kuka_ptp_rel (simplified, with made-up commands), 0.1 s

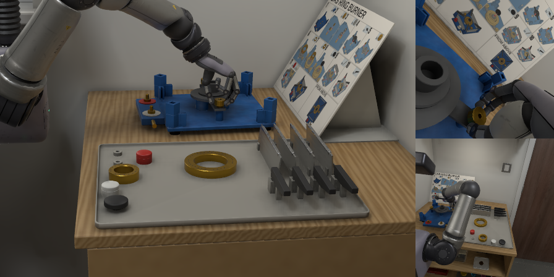R joints 152 16 39 106 -74 -48 79, 516 -33 69, 0 0 -100, 99 -14 0, 20, tips 13 23 104, 21 56 105, 5 55 105, -8 36 47. Torso joints 612. Base. Camera 290 -1520 549, 12 93 -36, 99 -13 2

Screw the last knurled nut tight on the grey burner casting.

PTP_REL {A1 -2.23, A2 4.40, A3 2.00, A4 -0.16, A5 0.88, A6 2.11, A7 -11.70}
GRIP(24.1)
SET_thumb({thumb_x 0.0, thumb_y -1.7, thumb_z 0.0})
SET_index({index_x 0.2, index_y 1.7, index_z 0.0})
SET_middle({middle_x 0.0, middle_y 1.3, middle_z 0.2})
